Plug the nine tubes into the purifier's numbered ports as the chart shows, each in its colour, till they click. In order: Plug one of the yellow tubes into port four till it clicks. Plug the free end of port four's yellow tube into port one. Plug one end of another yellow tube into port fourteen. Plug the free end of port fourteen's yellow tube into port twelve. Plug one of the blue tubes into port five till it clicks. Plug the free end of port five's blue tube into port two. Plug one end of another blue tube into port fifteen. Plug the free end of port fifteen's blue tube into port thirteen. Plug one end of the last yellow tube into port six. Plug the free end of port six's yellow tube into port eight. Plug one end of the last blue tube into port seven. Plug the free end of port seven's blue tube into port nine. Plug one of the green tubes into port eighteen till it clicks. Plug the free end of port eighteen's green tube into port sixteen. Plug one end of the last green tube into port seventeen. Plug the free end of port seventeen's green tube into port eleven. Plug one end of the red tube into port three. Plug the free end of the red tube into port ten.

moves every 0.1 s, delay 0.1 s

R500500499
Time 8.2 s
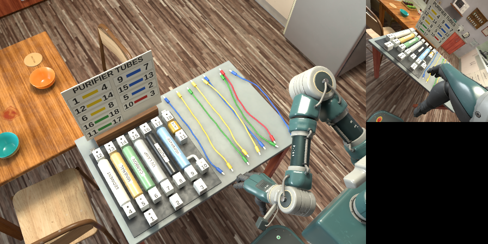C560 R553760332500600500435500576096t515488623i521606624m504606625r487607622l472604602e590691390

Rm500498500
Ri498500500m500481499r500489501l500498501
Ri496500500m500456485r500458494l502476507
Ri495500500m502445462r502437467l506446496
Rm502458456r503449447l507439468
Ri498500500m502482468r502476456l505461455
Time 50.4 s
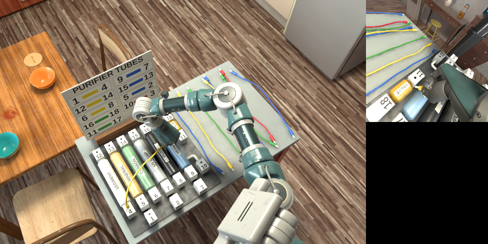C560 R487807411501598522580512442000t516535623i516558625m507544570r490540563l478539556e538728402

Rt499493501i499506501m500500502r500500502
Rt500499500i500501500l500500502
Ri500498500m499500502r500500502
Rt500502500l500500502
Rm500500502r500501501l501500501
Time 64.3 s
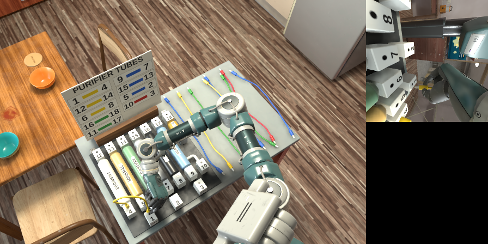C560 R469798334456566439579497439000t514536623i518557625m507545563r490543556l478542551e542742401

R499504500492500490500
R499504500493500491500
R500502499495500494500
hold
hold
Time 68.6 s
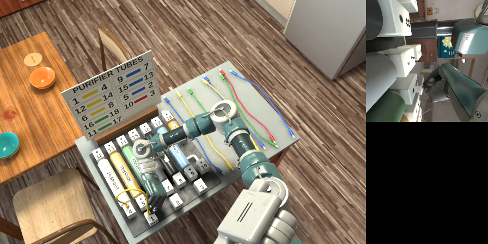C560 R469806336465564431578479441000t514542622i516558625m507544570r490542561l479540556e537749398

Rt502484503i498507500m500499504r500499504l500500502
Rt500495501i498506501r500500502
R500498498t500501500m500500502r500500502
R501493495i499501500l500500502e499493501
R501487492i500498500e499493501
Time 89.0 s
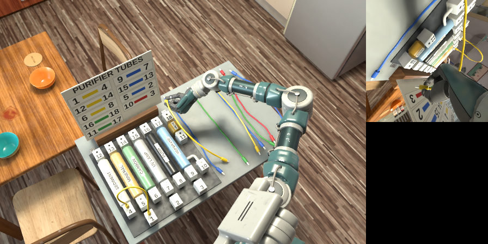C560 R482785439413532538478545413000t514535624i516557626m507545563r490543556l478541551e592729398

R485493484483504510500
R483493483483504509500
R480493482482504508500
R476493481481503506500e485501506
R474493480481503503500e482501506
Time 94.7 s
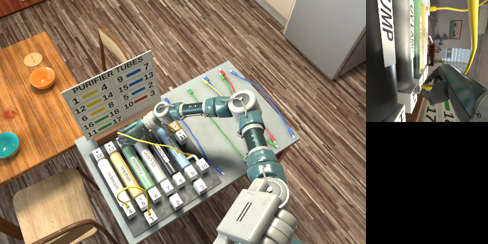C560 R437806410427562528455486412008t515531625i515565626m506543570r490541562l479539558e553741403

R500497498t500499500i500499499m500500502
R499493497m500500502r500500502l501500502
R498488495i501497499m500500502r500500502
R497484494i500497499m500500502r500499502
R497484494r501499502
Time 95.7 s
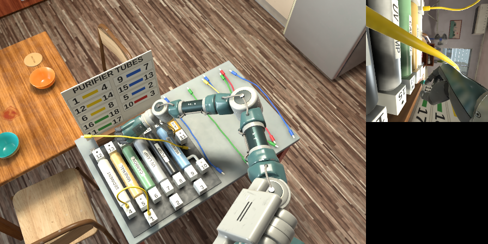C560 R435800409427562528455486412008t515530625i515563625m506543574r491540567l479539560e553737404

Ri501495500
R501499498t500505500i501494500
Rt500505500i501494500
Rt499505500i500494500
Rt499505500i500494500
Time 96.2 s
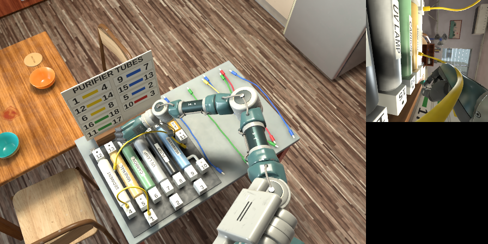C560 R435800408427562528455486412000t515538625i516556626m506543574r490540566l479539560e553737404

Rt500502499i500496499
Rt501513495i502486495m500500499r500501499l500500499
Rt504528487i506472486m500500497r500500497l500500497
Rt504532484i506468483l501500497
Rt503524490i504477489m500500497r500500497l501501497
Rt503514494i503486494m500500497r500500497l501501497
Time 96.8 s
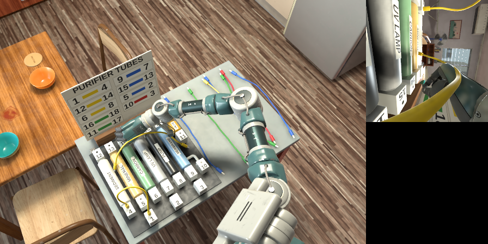C560 R435800409427562528455486412000t513543624i517550625m506543571r490540563l479539557e553737404

Rt502504498i501495498m500500497r500500497
R502493500t501502498i499497498r500500499
R505482503t500494499i496505500m500500502r500500502l501500501
R508472505t500487500i497513501m500500505l500500502e510482502
R509469505t500485501i498516501m500500506e511480502
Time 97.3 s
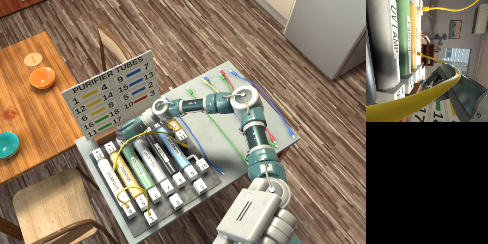C560 R436797409427562528455486412000t514540623i518552625m506543569r490540561l479540555e554735404

R508470505t500489501r500500502l500500502e511482501
R508471505i499506500r500500502e510485501
R508469506i499501499r500500502l500500502e511485501
R509470506t501500500r500500502
R507476504
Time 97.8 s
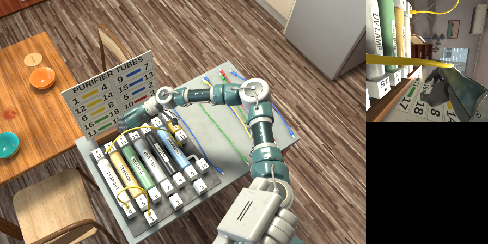C560 R441780413427562528455486412014t514526624i516567626m506543575r490540565l479540558e561725405

R504487502t500501500l500499501
hold
hold
R500499498i499499500
Ri500499500
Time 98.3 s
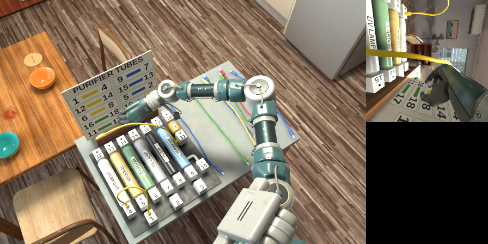C560 R442776414427562528455486412013t515527624i515567625m506543575r490540566l478539560e562723405

hold
hold
hold
hold
hold
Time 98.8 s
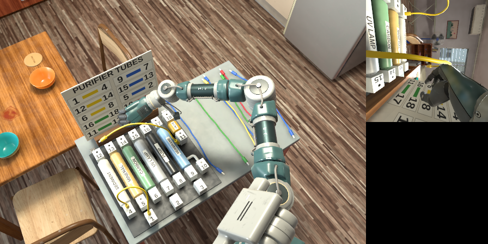C560 R442776414427562528455486412013t515527624i515566625m506543575r490540566l478539560e562723405

hold
hold
hold
hold
R497506492500498499500
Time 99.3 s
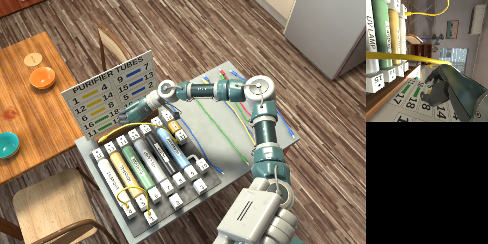C560 R442776414427562528455486412013t515527624i515566625m506543575r490540566l478539560e562723405

R493514485501496499500
R491518481501495498500
R491517482501495498500
R492517482501494497500
R492517481501493497500
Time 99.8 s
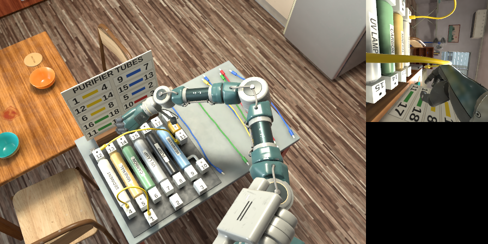C560 R438783407427564523461489409012t515527624i515566625m506543575r490540566l478539560e556726405

R491517481502493497500
R491516482502493498500
R491516482504491498500
R491514482506490499500e480501497
R491507487509490501500e484498497
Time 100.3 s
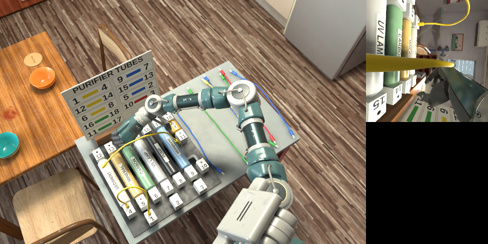C560 R434792399427566516474494404012t515527624i515566625m506543575r490540566l478539560e547728404

R493500492512491503500e491497498
R495494496514492505500
R496492498515493507500
R496489499514494508500
R496489500514495508500
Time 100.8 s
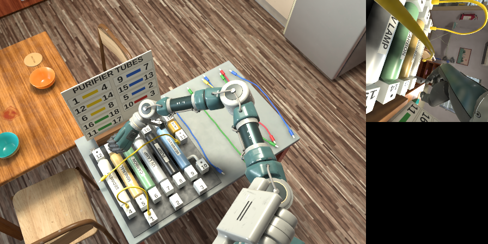C560 R430791396419556519487514402012t515527624i515566625m506543575r490540566l478539560e545726403

R496488500514495509500
R496487500514495509500
R495483502513495509500
R493480505511496509500
R491478508508496507500
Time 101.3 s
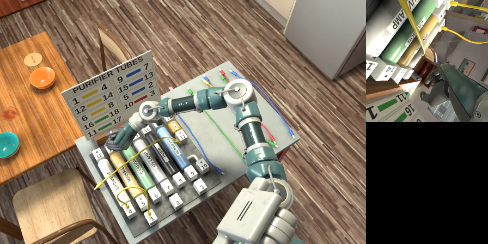C560 R427784397410538522492535407012t515527624i515566625m506543575r490540566l478539560e547726404

R491480509505496505500
R493486506
R498495501
hold
hold
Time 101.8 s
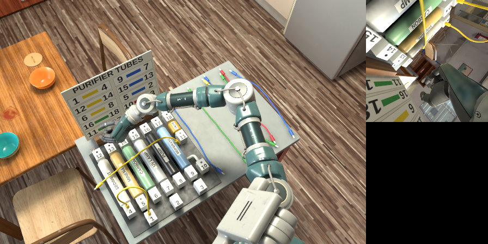C560 R424777401407531520493540409012t515527624i515566625m506543575r490540566l478539560e546726404

hold
hold
R505491494503495502500
R509484490506489503500
R512483486509485504500
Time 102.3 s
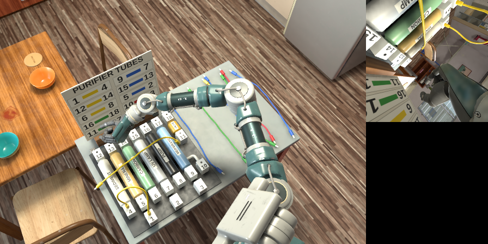C560 R425774399405529515499544410012t515527624i515566625m506543575r490540566l478539560e548725404

R511487483510484505500
R510491483511483505500
R509493484511483505500
R508494485511484504500
R508496486512484504500
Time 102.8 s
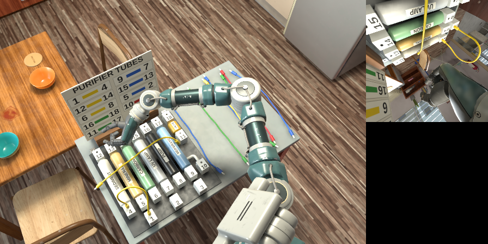C560 R430769391402520492518560422012t515527624i515566625m506543575r490540566l478539560e551725404

R507496488512484504500
R507496489512485504500
R506497490513485504500
R505498490513485504500
R504498491513485504500
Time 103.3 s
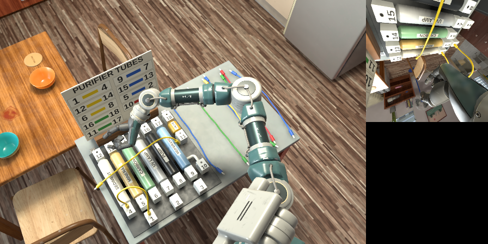C560 R433768385406517470532577444012t515527624i515566625m506543575r490540566l478539560e551724404

R504498492513485504500
R504499493514485503500
R503500493514486503500e493492498
R502500494514486503500
R502499494514486503500
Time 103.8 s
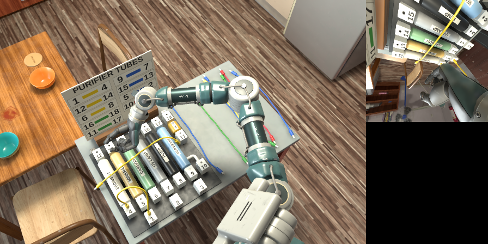C560 R435768381415521451537589473012t515527624i515566625m506543575r490540566l478539560e548722404

R501499494514486502500
R501501494515486502500
R500502495515486502500
R499502495515486502500
R498502496514487502500
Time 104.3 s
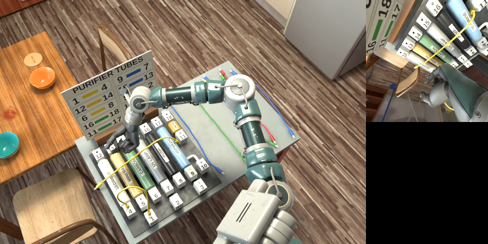C560 R436769379428532438536593506012t515527624i515566625m506543575r490540566l478539560e544719403

R498502495515487501500
R498503495515486501500
R497504495515486501500
R497504495515486501500
R496504495515487501500
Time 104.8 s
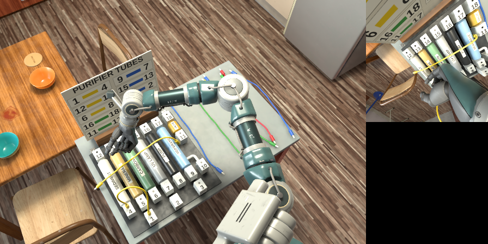C560 R435772377443547433529588537012t515527624i515566625m506543575r490540566l478539560e538716401

R495505494515486501500
R495506494515486500500
R494506494515486500500
R493507494515487500500
R493508494514487500500
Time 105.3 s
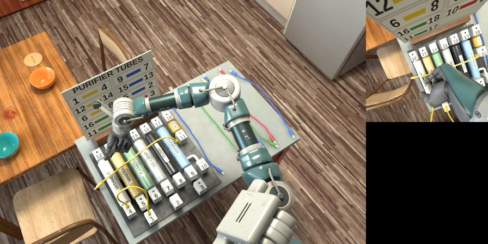C560 R433776375459564435516575564012t515527624i515566625m506543575r490540566l478539560e531713398

R493508494514486500500e483493493
R492509494515486499500
R491510493515486499500
R490512492515486499500
R490512492514486499500
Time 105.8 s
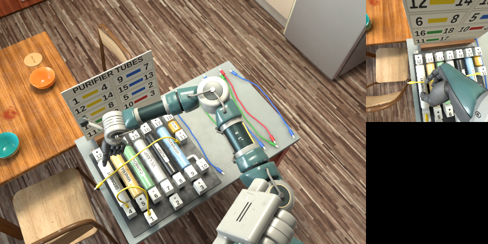C560 R429782373475580445498556583012t515527624i515566625m506543575r490540566l478539560e522710394

R490513491514486499500
R489514491514486499500
R488515490515486499500
R488517490515486498500
R488519489514486498500
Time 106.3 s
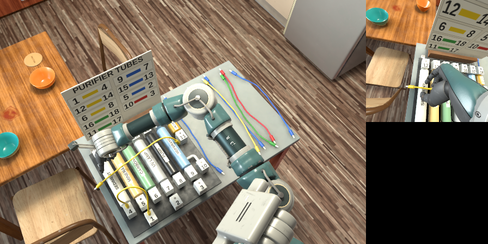C560 R423790370489592462477535591012t515527624i515566625m506543575r490540566l478539560e511710388

R487521489514486498500
R487524488514486497500
R488526488513486497500
R491528489512487498500
R494527491510490498500
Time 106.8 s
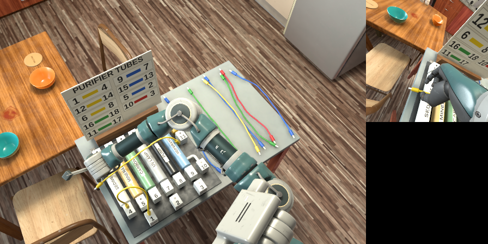C560 R417803365500598482456516589012t515527624i515566625m506543575r490540566l478539560e500715379

R497517494506494499500
R499506497
hold
hold
hold
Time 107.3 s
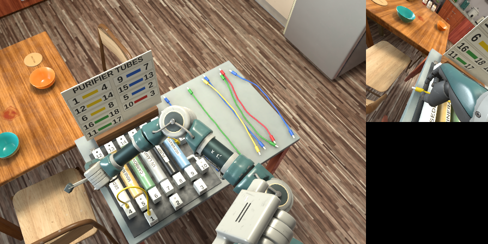C560 R417807364502599487452512587012t515527624i515566625m506543575r490540566l478539560e497717376

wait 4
R502507497
R504514496499499501500
R504517496
R502513498
R500508498500500500500
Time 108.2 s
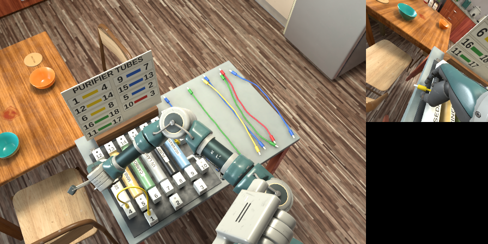C560 R418813364501599486451512586012t515527624i515566625m506543575r490540566l478539560e497721377

R500505497
R501502498
hold
hold
hold
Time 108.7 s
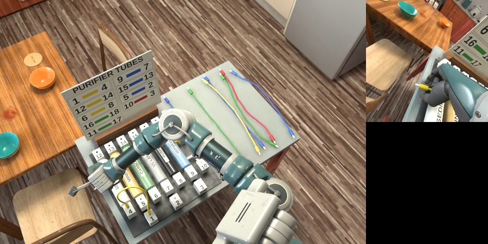C560 R418814363502599486451513586012t515527624i515566625m506543575r490540566l478539560e497722376

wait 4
Rt500503500i500496500
hold
Rt500503500i500496500
Rt500503500i500495500
Rt500503500
Rt500503500i500495500
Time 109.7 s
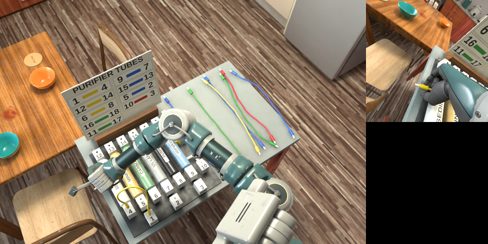C560 R418814363502599486451513586006t515531624i516560625m506543575r490540566l478539560e497722376

Rt500503500i500495500
Rt500501500
Rt501508498i502491497m500500498r500500499l501500499
Rt502517494i503483492m500500497r500500497l501500497
Rt503525490i505477488m500500497
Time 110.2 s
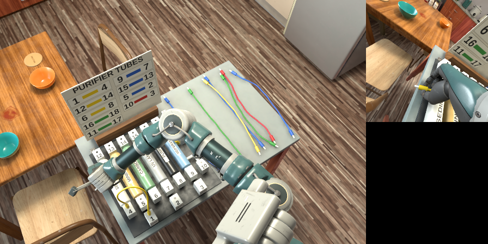C560 R418814363502599486451513586002t515533624i516555625m506543573r490540565l479539559e497722376

Rm500500497r500500497l501500497
Rt503525490m500500497r500500497l501500497
Ri504478490m500500497
Rm500500497r500500497l500500498
Rt504518494i503485494m500500497r500500497l500500498
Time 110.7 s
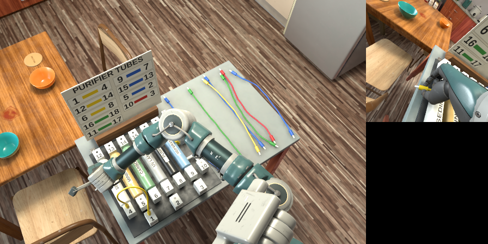C560 R418814363502599486451513586000t514534624i517555625m506544569r490540560l479539554e497722376

Rt503511497i501491497m500500497l500500498
Rm500500497r500501498l500501498
Rm500500497
Rl500501499
Rm500501498r499501499l500501499
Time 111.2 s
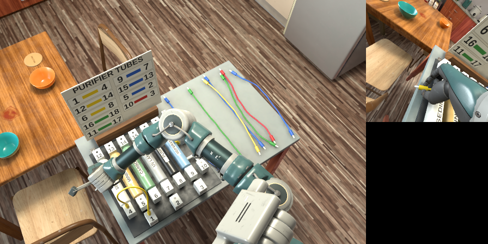C560 R418814363502599486451513586001t515533624i517556625m506544564r491540557l479540552e497722376

hold
hold
R501492499500502501500r500502499l500501500
R501483501500504502500e502488501
R503472505499509503500
R506467508498513505500
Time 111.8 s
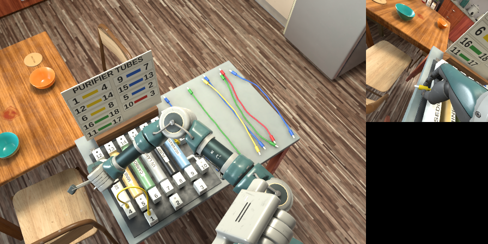C560 R418808364498599486456512589002t515533624i517556625m506545563r490543556l478542551e498717377

R509468511497517506500
R511473513497518507500
R512480514495519507500
R512485514494518508500
R512488515493518508500t504512497
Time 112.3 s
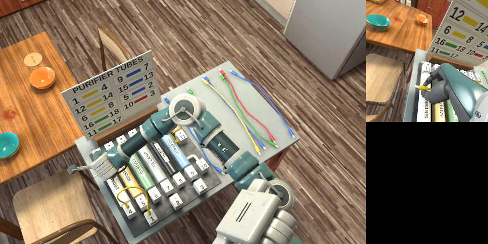C560 R422796371481596482483515597002t515533624i517556625m506545563r490543556l478542551e506711384

R513490514493517508500
R513493513491517507500
R513494513490517507500
R512496513489516508500
R513497512489515508500
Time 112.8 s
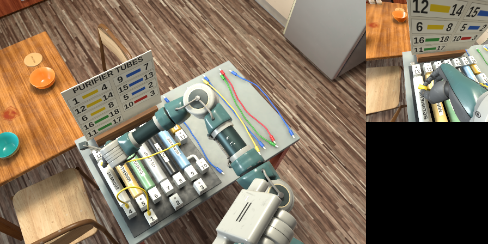C560 R428792378462589475510530595002t517533624i517556625m506545563r490543556l478542551e517711391

R513498511488515507500
R512498511487515507500
R511499511487514507500t501511496
R511500511486513507500
R511500510485513506500e523506510
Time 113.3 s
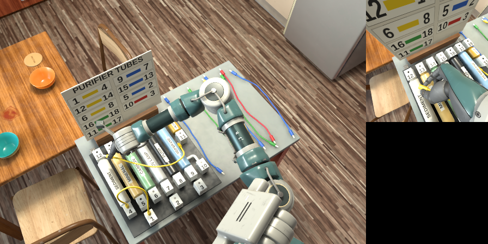C560 R432791384446578469526550583002t517533624i517556625m506545563r490543556l478542551e526714397

R511500510485513506500
R510500509485512506500
R510501509484511505500
R510501509483511505500
R509500508483511504500
